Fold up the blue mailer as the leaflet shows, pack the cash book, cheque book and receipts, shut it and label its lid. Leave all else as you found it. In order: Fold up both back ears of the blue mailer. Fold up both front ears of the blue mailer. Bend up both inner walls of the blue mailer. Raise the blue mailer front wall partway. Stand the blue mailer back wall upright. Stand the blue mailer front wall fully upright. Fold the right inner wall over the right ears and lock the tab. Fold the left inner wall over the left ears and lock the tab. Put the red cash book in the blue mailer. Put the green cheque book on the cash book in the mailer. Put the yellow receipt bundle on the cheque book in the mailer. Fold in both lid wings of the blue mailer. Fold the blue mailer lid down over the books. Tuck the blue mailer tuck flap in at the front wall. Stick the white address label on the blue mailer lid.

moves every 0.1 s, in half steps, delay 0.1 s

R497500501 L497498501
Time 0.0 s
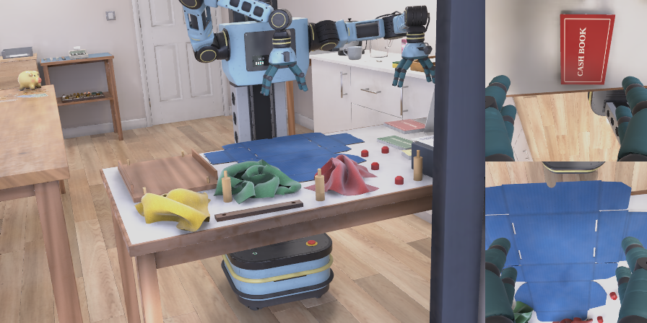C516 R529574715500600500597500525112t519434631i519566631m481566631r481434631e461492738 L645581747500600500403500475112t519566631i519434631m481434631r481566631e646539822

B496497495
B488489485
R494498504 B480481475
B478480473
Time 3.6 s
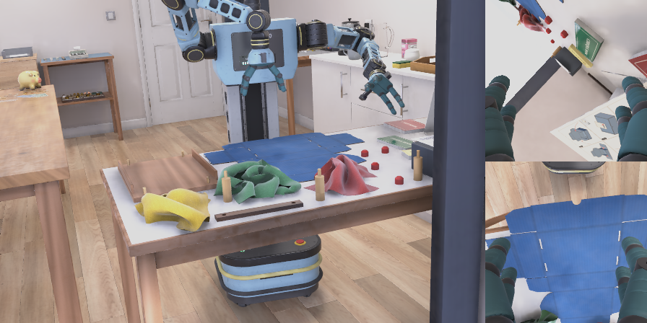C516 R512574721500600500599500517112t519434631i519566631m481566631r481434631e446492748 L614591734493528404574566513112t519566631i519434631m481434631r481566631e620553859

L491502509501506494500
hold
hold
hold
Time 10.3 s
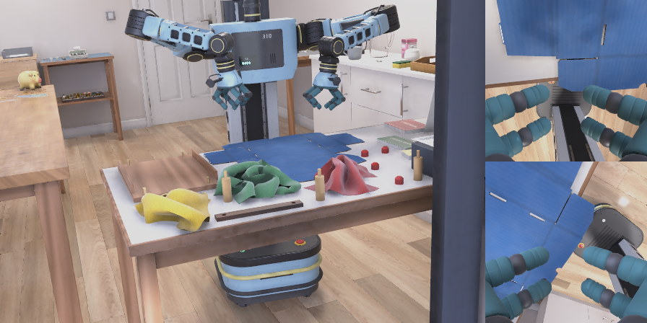C516 R487590715512599504424507565028t519478609i519522609m481522609r481478609e413518744 L562600737483598495405482473027t519522609i519478609m481478609r481522609e629530788

R451530492483378490500t500501500i500499500m500499500r500501500e459540520 L499524502t500499500i500501500m500501500r500499500
R453538491483382490500i500499500m500499500r500501500e464536520 L499524502t500497498i500505498m500505498r500495498
R463566494486406491500e478536509 L499524502t500501501i500501501m500501501r500499501
R475590497492438494500e490538498 L499522502t500501501
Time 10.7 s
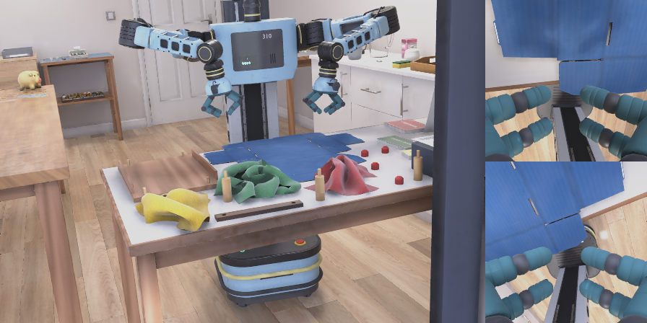C516 R479595713516599504401515501024t519480609i519521609m481521609r481479609e405524748 L562604737483598496405483473023t519519608i519480608m481480608r481521608e629531787

R487578498495466497500 L501516503i500499501m500499501r500501501
hold
hold
hold
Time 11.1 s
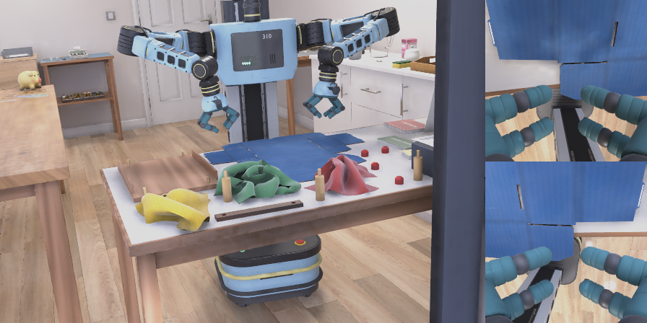C516 R476607712517598505405517473024t519480609i519520609m481520609r481480609e404529747 L562607737483598496405483473024t519520609i519480609m481480609r481520609e629532786

hold
R499500502
L500500500
R499504502 L500504500
R500524504 L497524501
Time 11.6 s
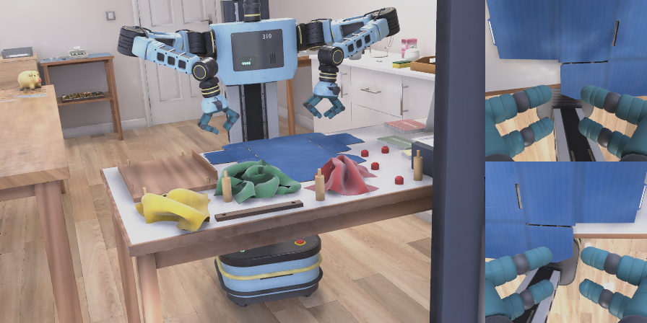C516 R476608712517599505405517473024t519480609i519520609m481520609r481480609e404530747 L562607737483598496405483473024t519520609i519480609m481480609r481520609e629532786

R502546505 L495546502e490508480
R502564505e506532487 L490564502
R503570504e510538485 L490570502
R505560504 L490560502
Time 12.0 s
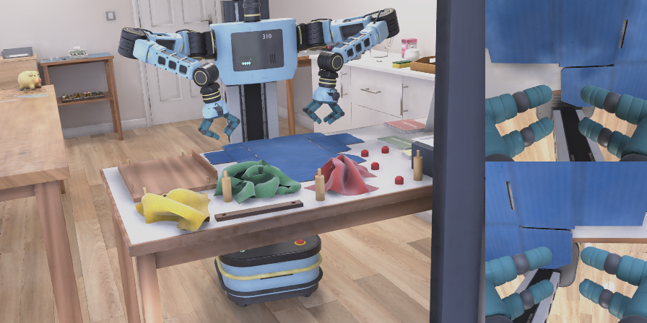C516 R476614713516599505405517473024t519480609i519520609m481520609r481480609e405532746 L562613737483599496405483473024t519520609i519480609m481480609r481520609e627533784

R506544505 L493544501
R510524507 L489524499
R514510507 L485510499
R518504509i500500501 L482504496
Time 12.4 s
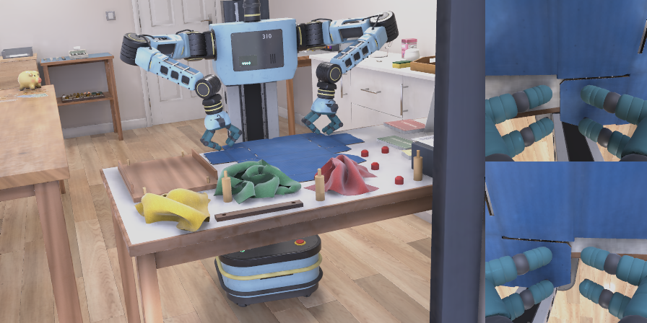C516 R477622713516599505405517473023t519480609i519520608m481520609r481480609e407536744 L560622737483599496405483473023t519520609i519481608m481480609r481520609e626536780

R519502507 L480502495
R513500504i500501502 L487500496i500498502
R505498503 L494498499
R504490502i500501503 L497492501i500498503
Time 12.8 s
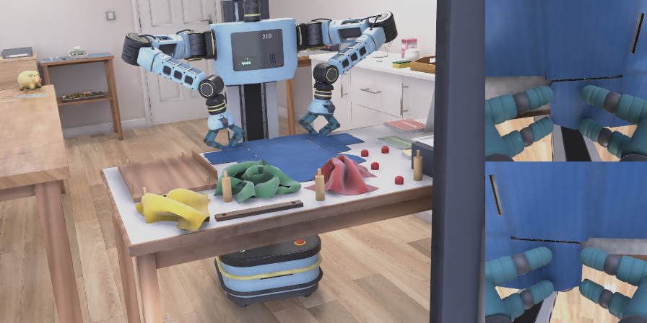C516 R480622714516599504405517473023t519480609i519520607m481521609r481480609e408536742 L558622736484599496405483473023t519520609i519481608m481480609r481520609e624536778

R504482502501500498500m500499500 L497482501
R505468503 L494468499
R509456504502500496500 L490456498498500504500
R518448509502500492500i500499499 L481446498497500505500i500501499
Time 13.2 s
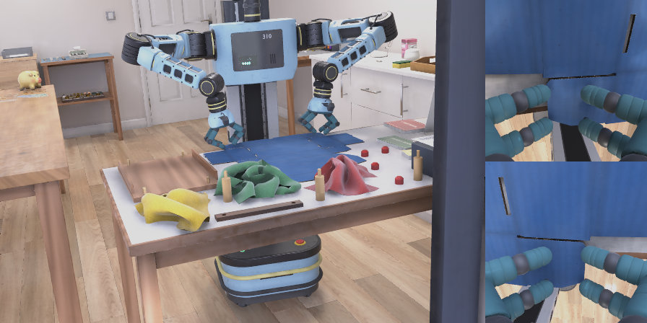C516 R480620714517598505405518473024t519480609i519521610m481520609r481480609e408536743 L557620736483598496405483473025t519520609i519479610m481480609r481520609e624535778

R528442511502500490500 L472442493498500510500
R538444514504500487500 L460444490496500513500
R546448515505500485500 L453448487497500516500
R554458517507500481500e510490494 L445458485495500520500
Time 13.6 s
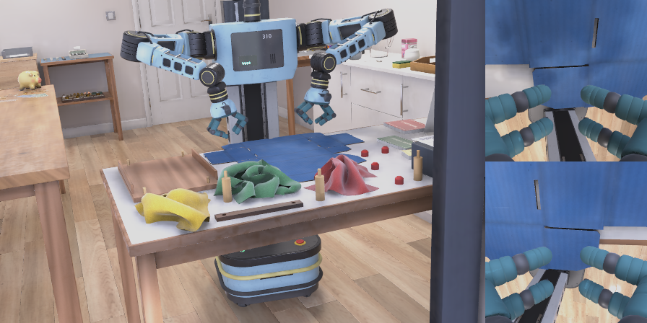C516 R484611715522597506406523473024t519480609i519520609m481520609r481480609e407533744 L553611735479598494406478473025t519520609i519479609m481480609r481520609e625533779

R560466518506500478500 L441468485494500522500
R562484519508500473500 L439486484492500527500e493504488
R561502520508500469500 L439502484490500531500
R558520519510500465500 L442520486490500535500
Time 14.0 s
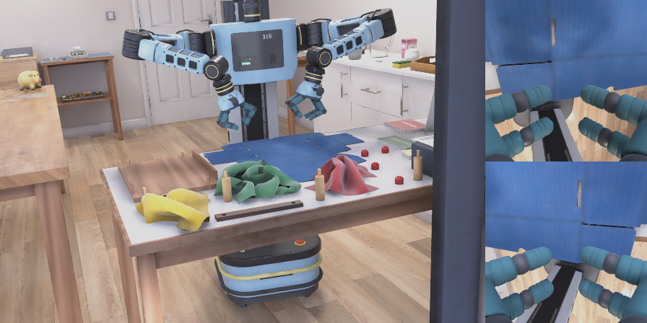C516 R494605718533594509410534474023t519480609i519520609m481520609r481480609e409533743 L543605732468594491409467474024t519520609i519479609m481480609r481520609e623532777

R552532516510500465500 L446530488490500535500
R544540514510500465500 L454540489490500535500
R536546513508500469500 L464546492489500532500
R523548509507500472500 L478548496491500529500
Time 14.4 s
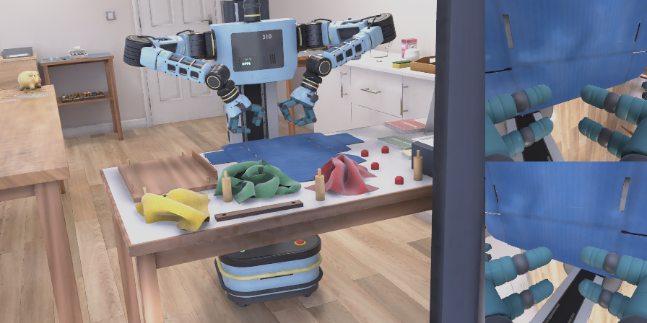C516 R504609721550586515418552477023t519480609i519520609m481520609r481480609e409538741 L534609729451586487417449476024t519520609i519479609m481480609r481520609e623537775

R513544506504502478500 L487544498491500523500
R503532504503502484500 L496534500
R499516502501500494500 L499516502
R497490501498500508500 L503490504502500492500
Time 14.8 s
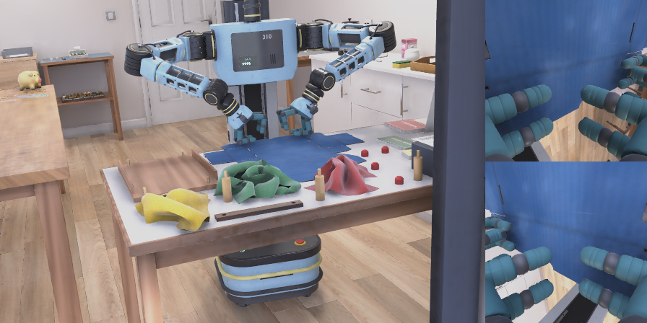C516 R507616721561577517426563479023t519480609i519520609m481520609r481480609e408545742 L530616728439578483425437479024t519520609i519479609m481480609r481520609e623544776

R496466500494500522500 L506468505506500478500
R483456499489500537500e520440485 L519456507511500463500
R468460493486500549500e528428482 L532458511514500451500
R454472489482500560500 L544470514518500440500
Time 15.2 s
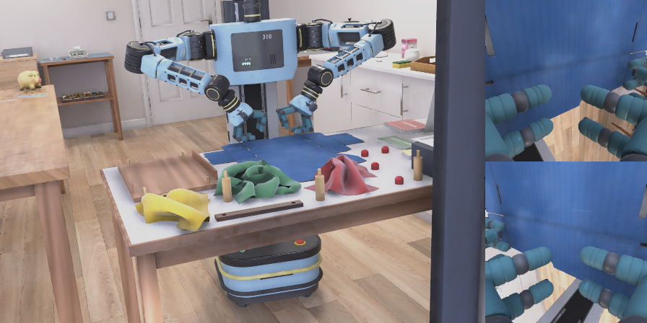C516 R506613721554583516420556477023t519480609i519520609m481520609r481480609e410541741 L532613729447583485420445477024t519520609i519479609m481480609r481520609e622541775

R447484486482500567500 L550484517518500433500
R446498483479500572500 L552500516520500430500
R450510485478500569500 L550510515519500432500e429454444
R463510489483500550500 L537510511515500450500
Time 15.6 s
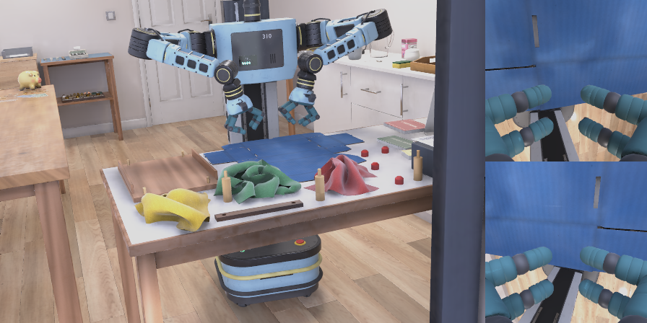C516 R498610720527596508408528474023t519480609i519520609m481520609r481480609e417531737 L539610731473596493408472474024t519520609i519479609m481480609r481520609e616531768

R480506495491500529500 L522504506507500470500
L509500504
hold
R499498502
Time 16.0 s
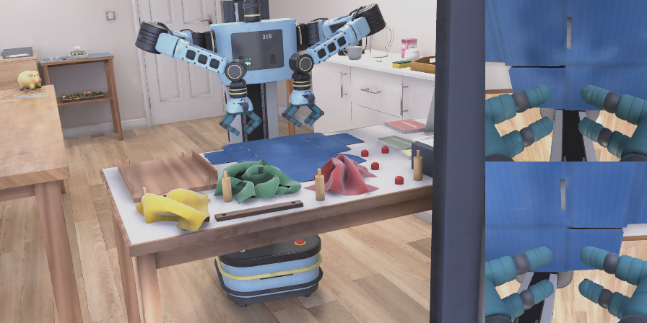C516 R492612717501600500404501472023t519480609i519520609m481520609r481480609e423527735 L545612732499600500404499472024t519520609i519479609m481480609r481520609e609527763

hold
hold
hold
L501498503
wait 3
R499498502t500505500i500495500m500495500r500505500 Lt500495500i500505500m500505500r500495500
R499496502 L501498503
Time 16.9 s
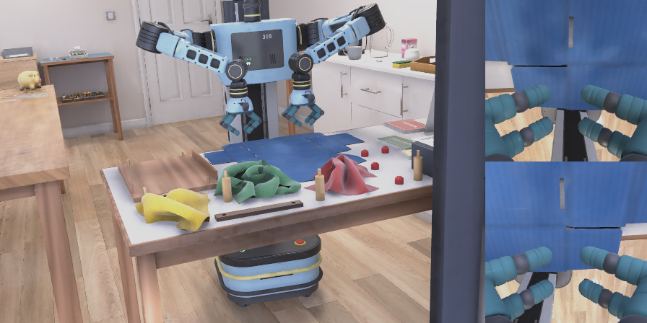C516 R492612717500600500404500472023t519480609i519520609m481520609r481480609e424527735 L545612733500600500404500473024t519520609i519479609m481480609r481520609e609527763

Rt500505500i500495500m500495500 Lt500495500i500505500m500505500r500495500
R501498503t500505500i500495500m500495500r500505500 L501500503t500495500i500505500m500505500r500495500
Rt500505500i500495500m500495500r500505500 Lt500495500i500505500m500505500r500495500
Rt500505500i500495500m500495500 L502498501t500495500i500505500m500505500r500495500
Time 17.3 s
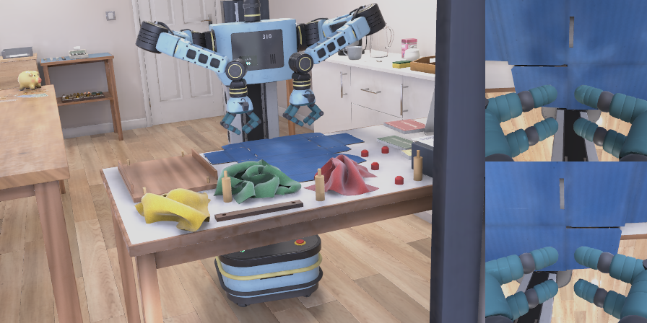C516 R492611717500600500404500472012t519486609i519514609m481515609r481485609e424527735 L545612733500600500404500473013t519514609i519485609m481485609r481515609e609527763

R508498506500504500500t500505500i500495500m500495500r500505500 L509498500500502500500t500495500i500505500m500505500r500495500
R517498510500506500500t500505500i500495500m500495500r500505500 L521498499500506500500t500495500i500505500m500505500r500495500
R532498517500510500500t500505500i500495500m500495500 L537498498500512500500t500495500i500505500m500505500r500495500
R541500522500514500500t500503500i500496500m500495500r500505500 L546498496500514500500i500505500m500505500r500495500
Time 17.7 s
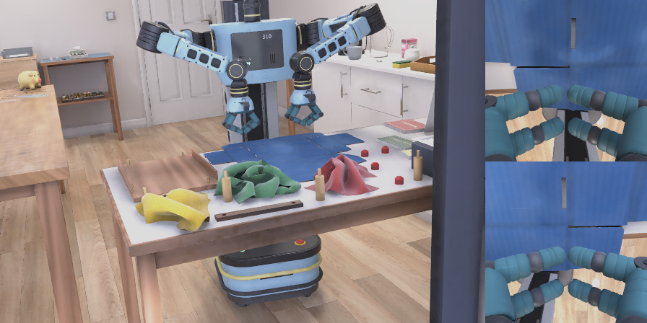C516 R493611718500600500404500474001t519492609i519509609m481509609r481490609e425526734 L546611733500600500404500473002t519508609i519490609m481490609r481510609e610527764

R541500522498514499500t500501500i500498499m500499500r500501500 L546500496500514500500t500498498i500503498m500503498r500497498
R533500518498512499500t500502498i500496497m500498498r500503498e534494490 L539500497500512500500t500497498i500503498m500503498r500497498
R521498512t500503498 L526500497i500503497
R510498507500504500500 L512498499
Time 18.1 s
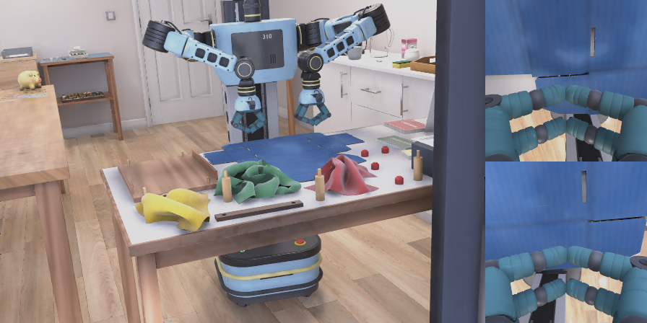C516 R499612721500600500402500481000t519494610i519507610m481506609r481493609e430526732 L554612731500600501402500481000t519505609i519493609m481494609r481506609e615528768

Rr500502499
Rt500502499i500497498m500498499 Lt500498498i500503498
Rt500501499
Lt500499499i500502498r500498498
Rt500499499i500499498m500499499r500501499 Lt500501499i500501498m500501498r500499498
R499498502t500493500i500505499m500505500r500495500 L499498502t500507500i500495499m500495499r500506499
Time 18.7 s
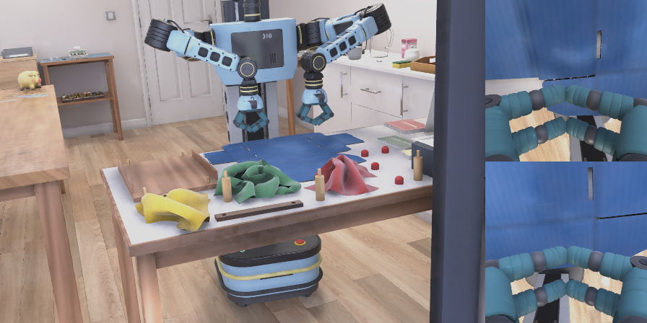C516 R501611722500600500401500483000t519494609i519507610m481506609r481493609e432525732 L555611731500600501402500483000t519505609i519493609m481494609r481506609e616528769

Rt500487500i500512500m500512501r500489501 Lt500513500i500488500m500488500r500512500
Rt500486500i500513500m500513500r500488500 Lt500514500i500487500m500487500r500513500
R498482495t500491500r500491500 L504482495
R497450483501500498500 L510450485t500504500i500495500m500495500r500505500
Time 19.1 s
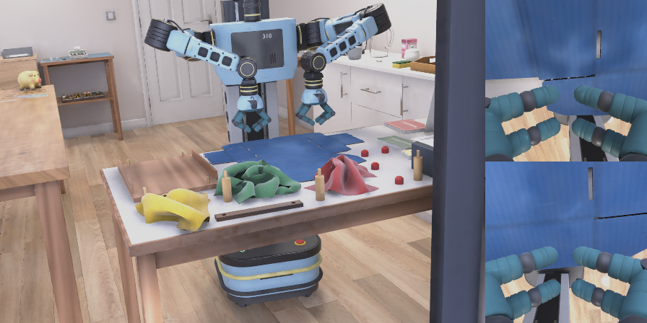C516 R501611722500600500401500483017t519483609i519516609m481515609r481485609e431525732 L555611731500600501402500483017t519517609i519484609m481485609r481516609e616528769

R492442452500500496500m500502500 L524442458498500504500
R485464411502500492500t500501500 L543464423498500508500t500499500i500500501
R479494377503500488500 L561494392497500512500i500501500
R478514356502500486500 L572514373498500513500
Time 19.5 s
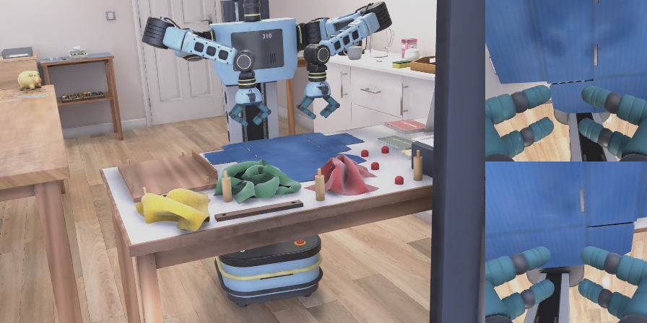C516 R500604715502600500402502483025t519479609i519521609m481520609r481480609e429524733 L559604725498600500402498483025t519521609i519479609m481480609r481520609e617526771

R475520348501500485500i500499500 L575522365496500513500
R475522348500500487500 L577524366496500513500e471540464
R473524348500500487500 L577524366494500513500e457542455
R476524347500500487500 L577524366494500513500e440550445
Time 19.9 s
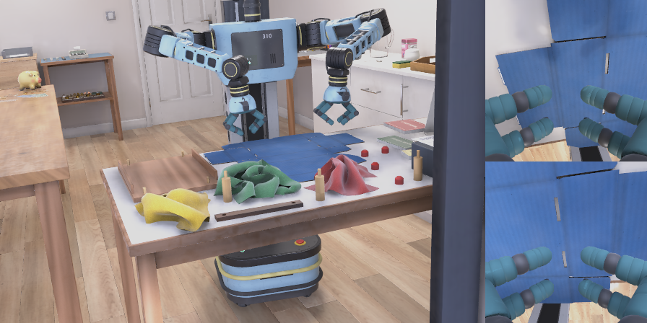C516 R496607691510599503402510483024t519480609i519520609m481520609r481480609e430531731 L570607703490600500402490483024t519520609i519480609m481480609r481520609e615532767

R478520374499500488500 L564520389495500511500e436546448
R486514422 L540514430
hold
R497500492
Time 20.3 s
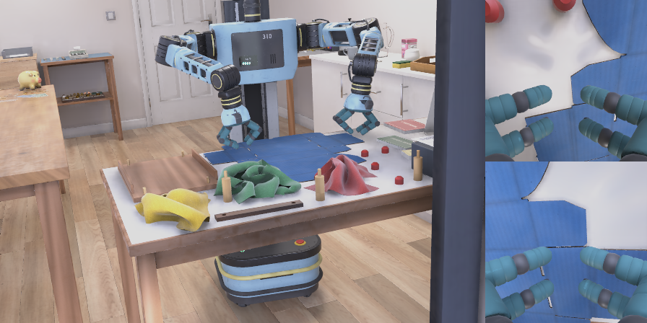C516 R493610669516599504403517483023t519480609i519520609m481520609r481480609e439539728 L581610684483599499403483483024t519520609i519480609m481480609r481520609e606539759

hold
hold
hold
hold
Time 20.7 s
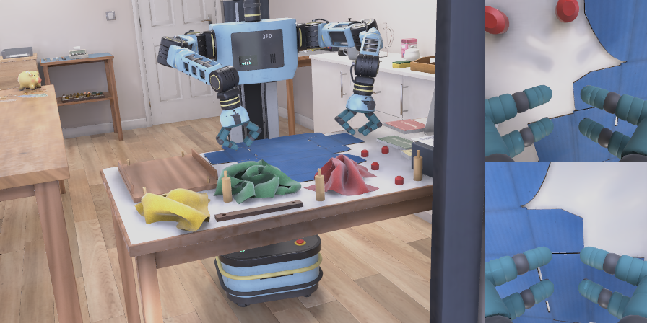C516 R493610668517599503403517483023t519480609i519520609m481520609r481480609e440540728 L581611683483599498403483483024t519520609i519480609m481480609r481520609e605540759

hold
hold
L500498504
hold
hold
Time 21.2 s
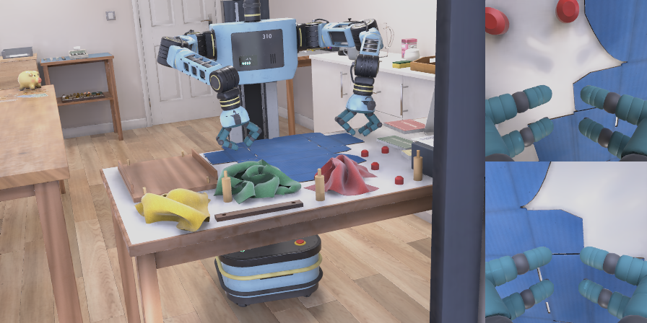C516 R493610668517599503403517483023t519480609i519520609m481520609r481480609e440540728 L581611683483599498403483483024t519520609i519480609m481480609r481520609e605539759

hold
R496460509 L493458514500498500500
R491430523 L487426532
R478432556500496500500 L474428569500496500500
R464460594501494498500e408460531 L461460610500494500500
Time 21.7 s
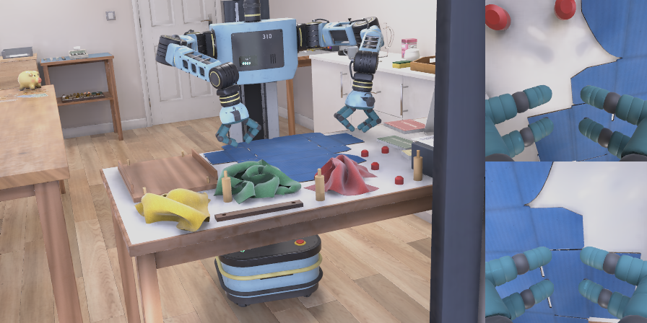C516 R492606669517599503403517483023t519480609i519520609m481520609r481480609e438537728 L581606685483599497403483483024t519520609i519480609m481480609r481520609e607537760

R451488621501492498500e394468540 L450488638500492500500
R448502632501492498500 L445502649502492501500
R446508636502490501500 L442508654501492503500
R448512637502490501500 L444510655503492504500
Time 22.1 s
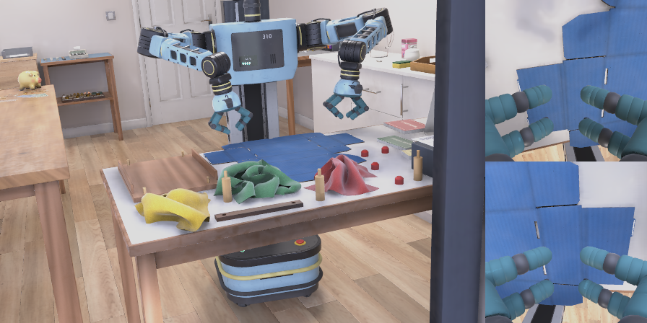C516 R486601685517598502404517479023t519480609i519520609m481520609r481480609e421531735 L574601704484599496404484479024t519520609i519480609m481480609r481520609e619531772

R451518632503490499500 L444512655504492502500e541496564
R455530623503492499500 L445520647504492502500e532502553
R469548589 L455542614e518508528
R484566552 L470566572502496501500e506518505
